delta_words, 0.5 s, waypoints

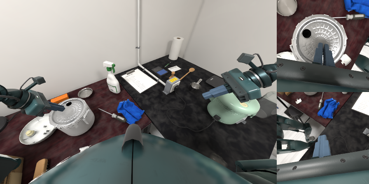R 274 282 239, -70 71 8, 12 1 99, 0. L -374 380 244, 26 91 32, 75 2 -66, 4. Base. Head -2 47. Camera 577, 0 74 68, 100 0 0

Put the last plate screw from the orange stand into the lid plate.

R down 1 near 1 open 3 L right 40 near 48 tipnear 1 cw 19 open 1 B500500500
